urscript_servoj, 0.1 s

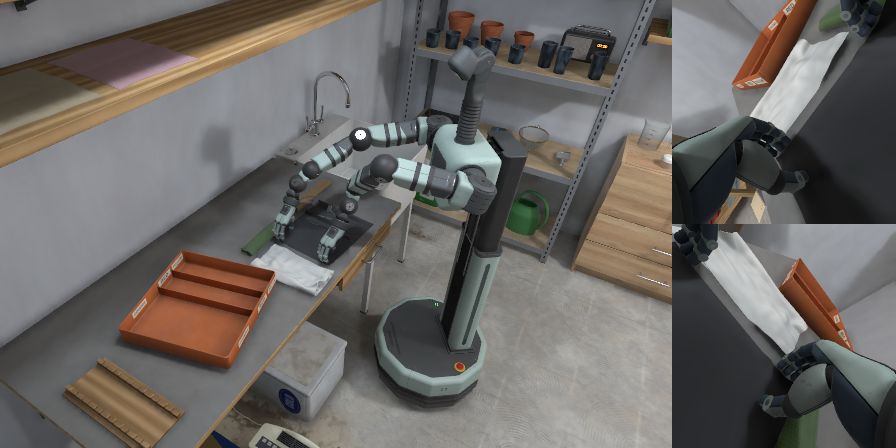R joints 87 8 53 40 17 -26 -82, 668 -51 873, 2 3 -100, 62 79 4, 41, tips 13 12 104, 18 66 105, 3 66 105, -10 67 103. L joints 105 -14 38 84 66 4 51, 520 75 870, 1 2 -100, -72 -69 -2, 41, tips 12 -13 104, 18 -66 105, 3 -66 105, -10 -67 102. Torso joints 783. Base. Camera 669 1354 2039, -11 -78 -62, -99 11 3
servoj([1.5102, 0.1322, 0.9314, 0.7066, 0.3045, -0.4533, -1.4302]) # right
rq_move(125) # right
set_thumb([0.013, 0.012, 0.104]) # right
set_index([0.018, 0.066, 0.105]) # right
set_middle([0.003, 0.066, 0.105]) # right
set_ring([-0.010, 0.067, 0.103]) # right
servoj([1.8330, -0.2497, 0.6625, 1.4662, 1.1558, 0.0675, 0.8836]) # left
rq_move(126) # left
set_thumb([0.012, -0.013, 0.104]) # left
set_index([0.018, -0.066, 0.105]) # left
set_middle([0.003, -0.066, 0.105]) # left
set_ring([-0.010, -0.067, 0.102]) # left
set_torso([0.783])
set_base([0.000, 0.000, 0.0000])

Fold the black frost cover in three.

servoj([1.4897, 0.1198, 0.9269, 0.6739, 0.2944, -0.4628, -1.4337]) # right
rq_move(123) # right
set_middle([0.003, 0.067, 0.105]) # right
servoj([1.8003, -0.2376, 0.6814, 1.4436, 1.1780, 0.0958, 0.8670]) # left
rq_move(125) # left
set_thumb([0.012, -0.012, 0.104]) # left
set_index([0.018, -0.065, 0.105]) # left
set_middle([0.003, -0.067, 0.105]) # left
set_base([0.000, 0.000, 0.0002])
